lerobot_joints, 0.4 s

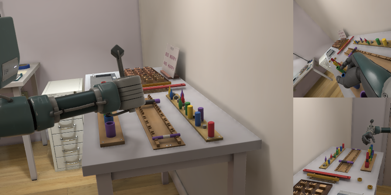R joints 52 60 -57 94 146 -71 -1, 435 -113 939, -71 65 -26, 69 72 -8, 12, tips 15 28 125, 15 66 126, 7 44 71, -10 40 63, -21 39 58. Torso joints 597. Base. Camera 526 -985 1177, 3 95 -30, 100 -5 -7
{"j1.pos": 51.8, "j2.pos": 60.1, "j3.pos": -56.9, "j4.pos": 94.1, "j5.pos": 146.1, "j6.pos": -71.2, "j7.pos": -0.5, "grip.pos": 12, "thumb_x.pos": 14.8, "thumb_y.pos": 27.7, "thumb_z.pos": 124.5, "index_x.pos": 15.2, "index_y.pos": 65.6, "index_z.pos": 125.8, "middle_x.pos": 6.8, "middle_y.pos": 43.5, "middle_z.pos": 70.6, "ring_x.pos": -9.9, "ring_y.pos": 40.2, "ring_z.pos": 63.1, "little_x.pos": -21.2, "little_y.pos": 39.0, "little_z.pos": 57.7, "t1.pos": 597.2, "forward.pos": 0.0, "left.pos": 0.0, "turn_left.pos": 0.0}

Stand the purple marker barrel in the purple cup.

{"j1.pos": 58.7, "j2.pos": 56.1, "j3.pos": -57.7, "j4.pos": 92.6, "j5.pos": 139.7, "j6.pos": -74.3, "j7.pos": -4.7, "grip.pos": 15, "thumb_x.pos": 14.9, "thumb_y.pos": 25.9, "thumb_z.pos": 124.5, "index_x.pos": 15.1, "index_y.pos": 67.2, "index_z.pos": 125.9, "middle_x.pos": 6.3, "middle_y.pos": 43.5, "middle_z.pos": 73.7, "ring_x.pos": -9.9, "ring_y.pos": 40.2, "ring_z.pos": 65.9, "little_x.pos": -20.8, "little_y.pos": 39.0, "little_z.pos": 58.9, "t1.pos": 597.5, "forward.pos": 0.0, "left.pos": 0.2, "turn_left.pos": 0.0}
